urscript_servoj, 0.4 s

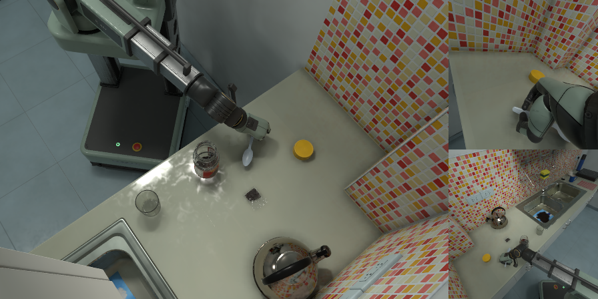R joints -58 81 83 83 28 -52 -29, 312 594 880, -21 4 -98, 19 98 0, 0, tips 17 34 107, 19 54 108, 6 43 69, -10 41 61. Torso joints 651. Camera 838 521 2004, -36 -2 -93, -13 99 3
servoj([-1.0096, 1.4199, 0.083, 0.083, 0.4951, -0.9132, -0.5063])
rq_move(255)
set_thumb([0.017, 0.034, 0.107])
set_index([0.019, 0.054, 0.108])
set_middle([0.006, 0.043, 0.069])
set_ring([-0.010, 0.041, 0.061])
set_torso([0.651])

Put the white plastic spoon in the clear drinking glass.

servoj([-1.0096, 1.4511, 0.082, 0.082, 0.4844, -0.9408, -0.4878])
rq_move(254)
set_thumb([0.017, 0.037, 0.105])
set_index([0.019, 0.053, 0.107])
set_ring([-0.010, 0.040, 0.061])
